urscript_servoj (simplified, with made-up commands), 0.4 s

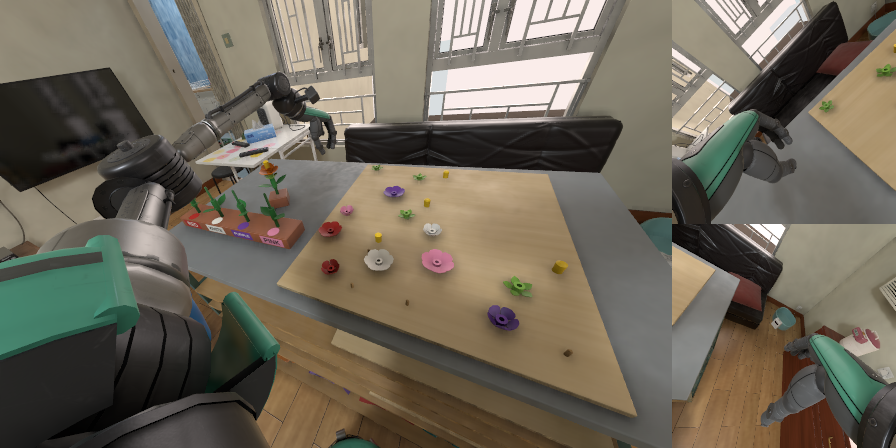R joints 122 73 -66 108 87 -98 34, 482 -323 1134, 0 0 -100, 100 0 0, 96, tips 15 -12 123, 21 106 124, 4 106 125, -13 107 122, -28 104 102. L joints 122 74 -100 61 97 -59 -9, 608 592 972, 7 -1 -100, -99 -10 -7, 22, tips 15 -28 125, 24 -65 126, 6 -66 125, -10 -40 66, -22 -39 60. Torso joints 164. Base. Head 45 30. Camera 165 64 1216, 49 61 -62, 69 -71 -16
right: servoj([2.1314, 1.2781, -1.1465, 1.8872, 1.5227, -1.7134, 0.5867])
right: rq_move(0)
right: set_thumb([0.015, -0.012, 0.123])
right: set_index([0.021, 0.106, 0.124])
right: set_middle([0.004, 0.106, 0.125])
right: set_ring([-0.013, 0.107, 0.122])
right: set_little([-0.028, 0.104, 0.102])
left: servoj([2.1334, 1.2858, -1.7494, 1.0577, 1.6978, -1.0303, -0.1513])
left: rq_move(196)
left: set_thumb([0.015, -0.028, 0.125])
left: set_index([0.024, -0.065, 0.126])
left: set_middle([0.006, -0.066, 0.125])
left: set_ring([-0.010, -0.040, 0.066])
left: set_little([-0.022, -0.039, 0.060])
set_torso([0.164])
set_base([0.000, 0.000, 0.0000])
set_head([0.7839, 0.5181])

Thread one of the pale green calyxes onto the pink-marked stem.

right: servoj([2.1346, 1.2758, -1.1447, 1.8842, 1.5235, -1.7171, 0.5859])
left: servoj([2.0143, 1.0691, -1.7700, 0.9477, 1.6808, -0.8887, -0.0243])
left: rq_move(197)
left: set_little([-0.021, -0.039, 0.060])
set_base([0.000, 0.000, -0.0003])
